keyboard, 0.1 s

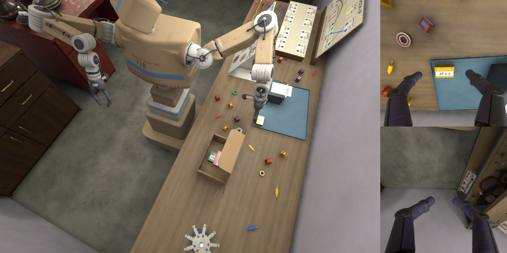R -482 829 543, -3 91 -42, 94 -11 -32, 35, tips 0 -26 146, 0 25 147. L 343 904 514, 16 98 -6, 34 1 94, 90, tips 0 53 146, 0 -53 147. Base. Camera 1785, -2 90 44, 100 3 0

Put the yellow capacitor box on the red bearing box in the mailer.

R> x1 L> d8 f9 w1 l1
